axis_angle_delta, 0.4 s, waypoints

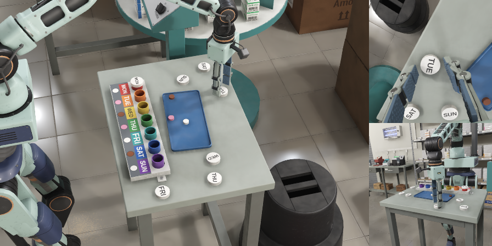R 675 84 37, -1 -1 -100, -70 -71 1, 53. Camera 226 -1313 1329, 16 69 -71, 97 -24 -1

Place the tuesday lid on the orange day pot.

position: 0.1 0.0 -1.3; rotation: 0.22 -0.90 0.37 0.1
